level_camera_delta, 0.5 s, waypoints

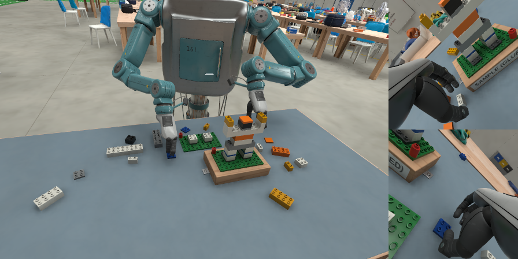R -60 496 566, -1 100 -1, 21 -1 -98, 17, tips 17 25 107, 17 69 107, 6 44 74. L 253 428 653, 0 100 0, -30 0 95, 41, tips 15 -19 124, 23 -75 125, 7 -74 125. Base. Camera 524, 3 57 82, 100 -6 0

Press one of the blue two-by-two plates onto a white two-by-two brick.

R500500500500500500500t500500500i500501500m500500500 L667531405500493500499t500500500i501500500m500500500
